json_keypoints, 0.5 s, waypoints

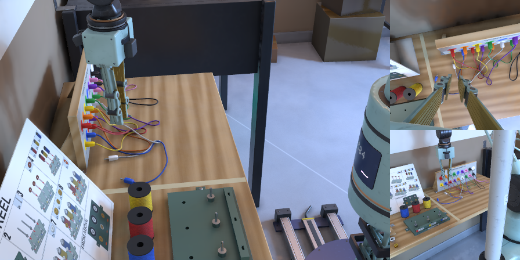R 770 -117 153, 1 -2 -100, -30 -95 1, 22. Base. Camera 649 901 766, -6 -83 -56, -100 9 -2
{"arm": {"points": [769.1, -115.2, 273.1, 776.7, -96.9, 152.8, 763.8, -137.4, 153.4]}, "base": [0.0, 0.0, 0.000]}

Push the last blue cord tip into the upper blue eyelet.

{"arm": {"points": [745.7, -15.8, 233.6, 755.1, 3.5, 113.7, 736.4, -34.6, 113.6]}}
